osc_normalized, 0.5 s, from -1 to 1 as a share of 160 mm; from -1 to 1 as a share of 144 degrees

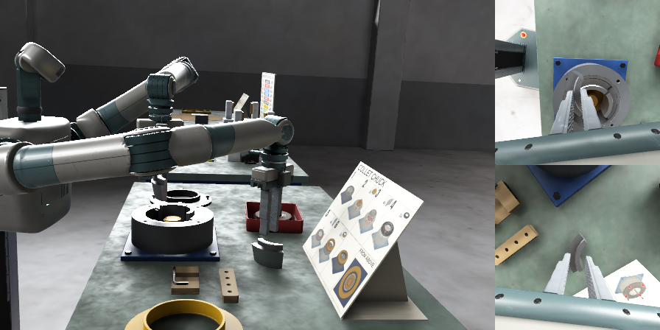R 748 -108 103, -1 1 -100, 55 84 0, 30. L 419 43 188, 0 1 -100, 94 35 0, 14. Base. Camera 756 -1365 520, -6 98 -20, 100 7 5

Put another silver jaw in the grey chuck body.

[0.001, -0.003, -0.001, 0.000, -0.001, 0.002, 0.53, -0.050, -0.241, -0.109, 0.001, -0.002, -0.045, 1.00, 0.000, 0.000, 0.000]
